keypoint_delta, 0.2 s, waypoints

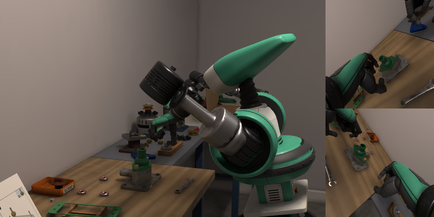R 47 390 1816, 0 100 -2, -98 0 -22, 14, tips 15 26 124, 16 67 125, 7 43 74, -10 40 66, -21 39 60. L 1 412 1606, -10 99 5, 88 11 -47, 22, tips 16 -21 106, 17 -73 108, 6 -43 74, -9 -40 66, -21 -39 59. Base. Camera 575, 0 17 99, 100 -1 0

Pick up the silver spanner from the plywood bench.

R500500500t500499500i500500500r500500500l500500500 L532503510496499503502500496t501498500i500501500m500500501r500500501l500500501 B500500500
